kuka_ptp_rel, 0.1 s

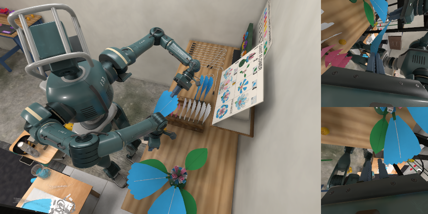R joints 111 -1 -118 87 -60 79 36, 394 13 1045, -14 -22 -97, 64 -76 8, 20. L joints 81 89 -94 101 -33 83 -30, 332 323 1087, -16 -84 -51, -41 -41 81, 2. Torso joints 490. Base. Camera 665 -245 1877, -35 47 -81, 83 56 -3

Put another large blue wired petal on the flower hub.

R: PTP_REL {A1 0.48, A2 -1.71, A3 1.03, A4 1.29, A5 -1.49, A6 0.32, A7 -3.07}
R: GRIP(20.5)
L: PTP_REL {A1 0.99, A2 -2.43, A3 -2.25, A4 0.47, A5 2.88, A6 -4.44, A7 2.43}
L: GRIP(0.4)
SET_torso({t1 0.9})
